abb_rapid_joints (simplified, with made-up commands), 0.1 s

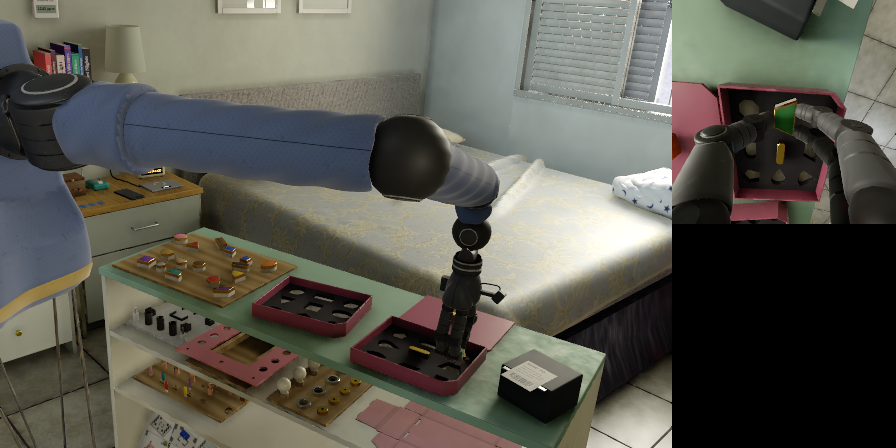R joints 105 79 -124 91 -71 2 -78, 612 -749 69, -1 1 -100, -100 0 1, 23, tips 0 -23 177, 15 23 178, -15 23 178. Torso joints 774. Base. Camera -597 -1172 798, 80 49 -35, 53 -84 5
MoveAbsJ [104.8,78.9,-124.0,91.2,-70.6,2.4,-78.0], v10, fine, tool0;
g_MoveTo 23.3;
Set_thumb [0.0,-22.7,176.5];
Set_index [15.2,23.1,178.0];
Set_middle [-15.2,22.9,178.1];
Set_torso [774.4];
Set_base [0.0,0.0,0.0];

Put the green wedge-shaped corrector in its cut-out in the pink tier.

MoveAbsJ [104.5,78.7,-124.0,91.4,-70.4,2.3,-77.5], v20, fine, tool0;
g_MoveTo 8.6;
Set_thumb [0.0,-15.2,174.0];
Set_index [15.2,16.7,176.0];
Set_middle [-15.2,15.2,176.0];
Set_base [0.0,0.2,0.0];
